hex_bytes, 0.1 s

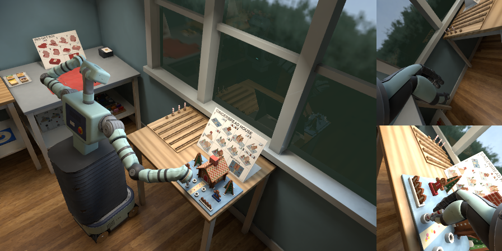R 61 1232 984, 5 100 0, 34 -2 94, 5, tips 13 31 105, 17 49 106, 5 48 106. L -635 1078 1784, 0 100 0, -94 0 -34, 22, tips 12 -22 105, 18 -57 105, 4 -57 105. Base. Camera 1297, 3 64 77, 100 -5 0

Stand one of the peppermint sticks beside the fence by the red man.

800800800800800800FFF7F57C481380582080B7F981B80B800800800800800800BB4800800800800800800800800800800800800
